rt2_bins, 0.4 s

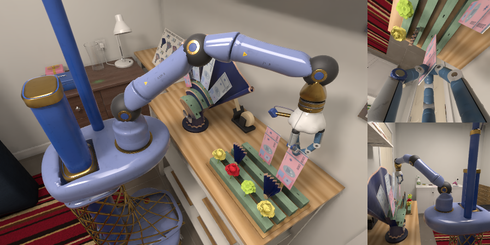R 495 -436 273, 0 -17 -99, 100 0 0, 0, tips 0 -9 146, 5 4 146, -6 4 146. Base. Camera -6 -645 754, 34 68 -65, 89 -46 -2

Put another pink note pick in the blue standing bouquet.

0 124 146 147 134 127 128 254 128 128 128 128 128 128 128 128 128 128 128 128
